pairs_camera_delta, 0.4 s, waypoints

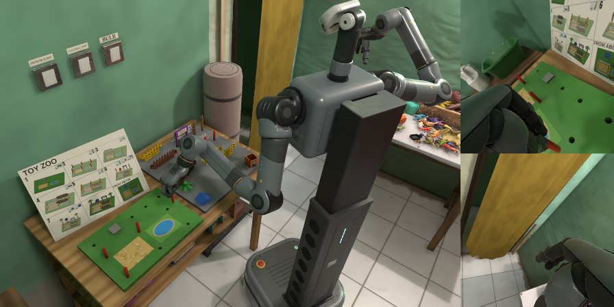R 598 -447 1545, -2 77 64, -9 -64 77, 96, tips 17 -13 122, 29 106 123, 6 107 125, -18 107 121. L -234 151 1339, -3 77 63, 75 -40 53, 1, tips 17 -39 123, 24 -54 124, 6 -58 126, -14 -43 56. Base. Camera 1107, 3 -77 -64

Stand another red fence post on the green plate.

R: position x=+0 y=-1 z=+0 thumb thumb_x=+0 thumb_y=+0 thumb_z=+0 | L: position x=-10 y=+63 z=-77 rotation rx=+0.4 ry=-2.0 rz=-1.5 grip=-1 thumb thumb_x=+0 thumb_y=-11 thumb_z=-4 index index_x=+0 index_y=+2 index_z=+0 middle middle_x=+0 middle_y=+10 middle_z=-4 ring ring_x=+0 ring_y=+1 ring_z=+1 | base forward=+0 left=+0 turn_left=+0.0
